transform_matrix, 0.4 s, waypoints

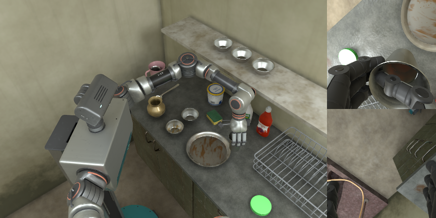R 541 -397 367, 0 0 -100, 0 100 0, 126, tips 0 -75 145, 23 74 147, 0 74 147, -23 74 147. L 638 186 240, 4 -24 -97, -13 96 -24, 0, tips 0 0 138, 23 -4 142, 0 -12 147, -23 -6 142. Base. Camera 491 -673 1337, -16 69 -71, 99 15 -8
right matrix: -1.000 0.001 0.000 0.541 0.001 1.000 0.001 -0.397 0.000 0.001 -1.000 0.367; gripper: 0.126; thumb: 0.000 -0.075 0.145; index: 0.023 0.074 0.147; middle: 0.000 0.074 0.147; ring: -0.023 0.074 0.147
left matrix: -0.990 -0.132 0.044 0.638 -0.139 0.961 -0.239 0.186 -0.011 -0.243 -0.970 0.240; gripper: 0.000; thumb: 0.000 0.000 0.138; index: 0.023 -0.004 0.142; middle: 0.000 -0.012 0.147; ring: -0.023 -0.006 0.142
base: 0.000 0.000 0.000

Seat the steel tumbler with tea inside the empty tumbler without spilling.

right matrix: -1.000 0.001 0.000 0.541 0.001 1.000 0.000 -0.397 0.000 0.000 -1.000 0.368
left matrix: -0.922 -0.375 0.092 0.540 -0.386 0.895 -0.224 0.299 0.002 -0.242 -0.970 0.241; thumb: 0.000 -0.022 0.121; index: 0.023 0.010 0.133; middle: 0.000 0.004 0.140; ring: -0.023 0.010 0.134
